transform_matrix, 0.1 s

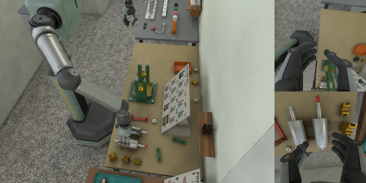R 507 -505 115, -1 0 -100, -8 -100 0, 65, tips 0 -42 145, 23 41 146, 0 40 146, -23 41 146. L 391 366 324, 0 -1 -100, 100 0 0, 20, tips 0 20 145, 23 -18 147, 0 -18 147, -23 -18 147. Base. Camera 710 -1050 1277, -13 61 -78, 99 15 -5
right matrix: 0.997 -0.079 -0.006 0.507 -0.079 -0.997 0.001 -0.505 -0.006 -0.001 -1.000 0.115; gripper: 0.065; thumb: 0.000 -0.042 0.145; index: 0.023 0.041 0.146; middle: 0.000 0.040 0.146; ring: -0.023 0.041 0.146
left matrix: -0.002 1.000 0.000 0.391 1.000 0.002 -0.009 0.366 -0.009 0.000 -1.000 0.324; gripper: 0.020; thumb: 0.000 0.020 0.145; index: 0.023 -0.018 0.147; middle: 0.000 -0.018 0.147; ring: -0.023 -0.018 0.147
base: 0.000 0.000 0.000

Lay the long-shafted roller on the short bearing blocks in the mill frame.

right matrix: 0.997 -0.079 -0.007 0.507 -0.079 -0.997 -0.008 -0.506 -0.006 0.008 -1.000 0.105; thumb: 0.000 -0.043 0.145; index: 0.023 0.041 0.147; middle: 0.000 0.041 0.146; ring: -0.023 0.040 0.146
left matrix: -0.002 1.000 0.000 0.391 1.000 0.002 -0.010 0.366 -0.010 0.000 -1.000 0.324; ring: -0.023 -0.017 0.147
